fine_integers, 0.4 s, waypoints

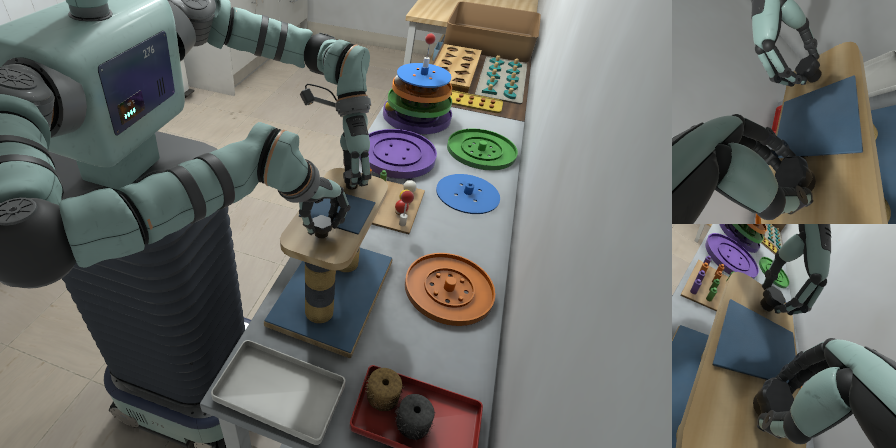R 481 -104 264, 0 -1 -100, 57 82 -1, 29, tips 12 19 104, 17 61 105, 3 60 105. L 489 46 266, 0 1 -100, -61 79 1, 29, tips 14 -18 104, 19 -60 106, 3 -59 105. Base. Camera 672 -655 787, -21 71 -67, 95 32 4
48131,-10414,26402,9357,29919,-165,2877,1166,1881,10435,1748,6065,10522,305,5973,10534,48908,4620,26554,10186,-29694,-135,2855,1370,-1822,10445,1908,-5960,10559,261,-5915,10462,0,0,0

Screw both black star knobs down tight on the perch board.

48090,-10288,26427,22146,22290,-16,1568,1428,2450,10330,1763,5435,10452,384,5584,10452,49072,4744,26617,-4579,-31079,-62,1474,1308,-2399,10345,1708,-5160,10459,356,-5821,10477,23,21,2
